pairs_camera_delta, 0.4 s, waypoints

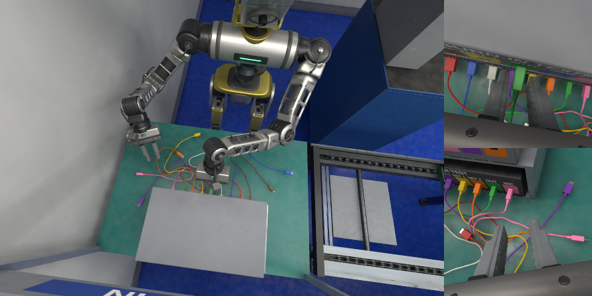R -269 34 807, 16 85 51, -96 26 -14, 27. L -41 157 779, -9 73 67, -99 -14 1, 22. Base. Camera 971, 4 -35 -94

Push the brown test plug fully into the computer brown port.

R: position x=+0 y=+0 z=+0 | L: position x=+31 y=-21 z=-11 rotation rx=-0.5 ry=-0.1 rz=+0.1
